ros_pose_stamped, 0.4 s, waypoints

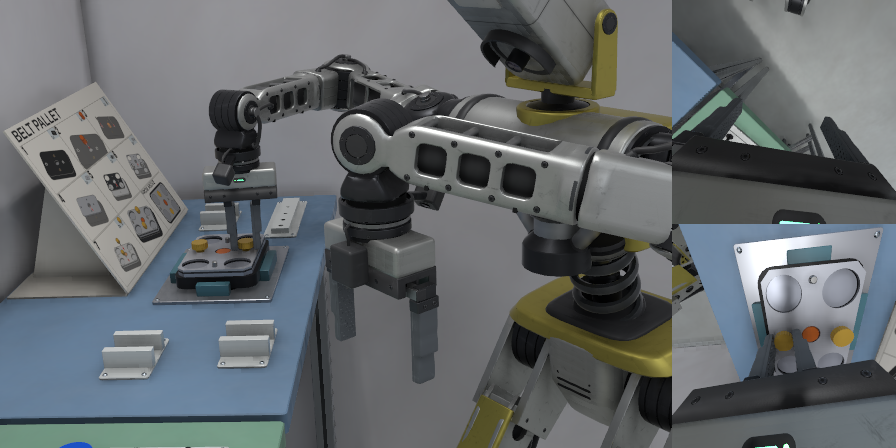R 273 -424 907, 1 0 -100, 85 -53 0, 24. L 437 129 981, 0 0 -100, 0 100 0, 110. Base. Camera 919 752 1373, -54 -78 -32, -81 59 -5
right_pose: {position: {x: 0.2730, y: -0.4237, z: 0.9071}, orientation: {x: 0.874, y: 0.485, z: 0.002, w: 0.002}}
right_gripper: {position: 0.0241}
left_pose: {position: {x: 0.4370, y: 0.1286, z: 0.9814}, orientation: {x: -0.001, y: 1.000, z: 0.000, w: 0.000}}
left_gripper: {position: 0.1100}
base: {forward: 0.0000, left: 0.0000, turn_left: 0.000}

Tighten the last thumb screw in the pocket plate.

right_pose: {position: {x: 0.2729, y: -0.4238, z: 0.9071}, orientation: {x: 0.987, y: 0.159, z: 0.003, w: -0.002}}
right_gripper: {position: 0.0180}
left_pose: {position: {x: 0.4370, y: 0.1284, z: 0.9818}, orientation: {x: 0.000, y: 1.000, z: 0.000, w: 0.000}}
